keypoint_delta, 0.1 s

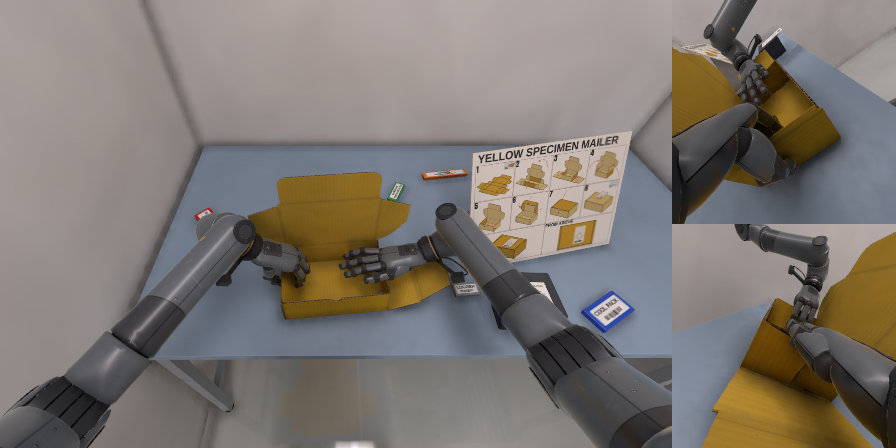R 108 704 397, -37 91 -19, -93 -36 7, 27, tips 53 104 74, 33 143 96, 6 153 102, -22 146 92. L -115 677 391, 3 100 1, -99 3 -11, 22, tips 17 -30 122, 25 -68 124, 6 -69 124, -15 -70 121. Base. Head 0 50. Camera 1493, 0 76 65, 100 0 0

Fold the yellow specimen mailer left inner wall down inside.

R502510500496499498504502498t498501500i500500500m500500500r500499502 L503506503508499500472502496t502481495i499514497m500505499r500503499 B500500500
